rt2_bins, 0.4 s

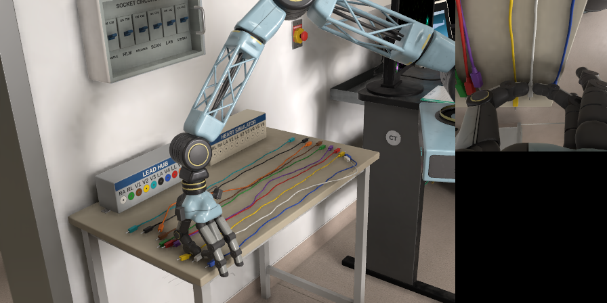R 696 336 7, -5 10 -99, -92 38 9, 5, tips 0 -16 157, 30 95 176, 0 13 159, -30 95 176. Base. Camera 260 1490 799, 27 -88 -38, -96 -27 -6

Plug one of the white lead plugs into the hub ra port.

0 140 119 158 132 130 103 255 128 131 125 128 127 129 128 123 124 128 127 129 128 128 128
